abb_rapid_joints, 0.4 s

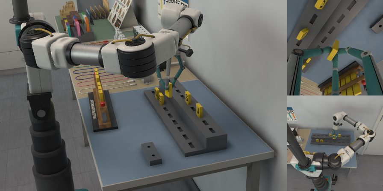R joints 97 51 -89 101 -79 90 41, 487 -154 180, -7 14 -99, -98 -17 5, 6, tips 0 -16 199, 5 4 198, -5 3 199. Torso joints 327. Base. Camera 70 -1542 813, 21 89 -42, 97 -25 -6
MoveAbsJ [97.4,51.3,-88.9,101.1,-78.6,90.2,40.7], vmax, fine, tool0;
g_MoveTo 6.3;
Set_thumb [0.0,-16.1,199.4];
Set_index [5.3,3.6,197.7];
Set_middle [-5.0,3.5,198.7];
Set_torso [326.6];
Set_base [0.0,0.0,0.0];

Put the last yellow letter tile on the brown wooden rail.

MoveAbsJ [100.8,44.6,-89.0,117.0,-77.9,85.1,69.2], vmax, fine, tool0;
g_MoveTo 0.0;
Set_thumb [0.0,-1.6,194.3];
Set_index [0.4,-5.0,194.2];
Set_middle [2.3,-8.9,193.7];
Set_base [0.0,-0.2,0.0];
